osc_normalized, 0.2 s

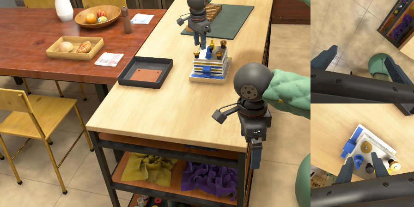R 748 -189 177, 0 0 -100, 47 -88 0, 42. L 692 559 261, 0 0 -100, 0 -100 0, 110. Base. Camera 859 1207 927, 8 -80 -60, -99 0 -13

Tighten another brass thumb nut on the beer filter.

[-0.148, 0.054, 0.043, 0.000, 0.000, 0.618, 0.24, -0.002, 0.002, 0.000, 0.000, 0.000, 0.000, -1.00, 0.000, 0.000, 0.000]
